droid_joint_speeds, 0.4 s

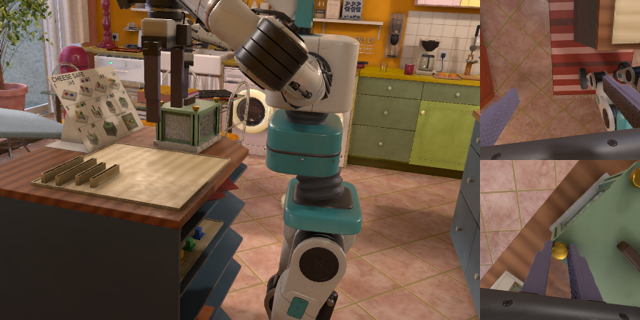R joints 91 56 -75 53 -99 102 150, 534 -523 1031, 0 0 -100, -45 89 0, 24. L joints 155 76 -120 116 -61 114 -138, 311 369 1170, 0 0 -100, 0 -100 0, 128. Torso joints 398. Base. Camera 38 1182 1356, 14 -94 -32, -98 -16 5

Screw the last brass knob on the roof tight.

[0.00, 0.01, 0.00, 0.02, -0.01, -0.01, 0.02, 0.71, 0.00, 0.00, 0.00, 0.00, 0.00, 0.00, 0.00, 0.00, 0.000, 0.000, 0.000, 0.000]
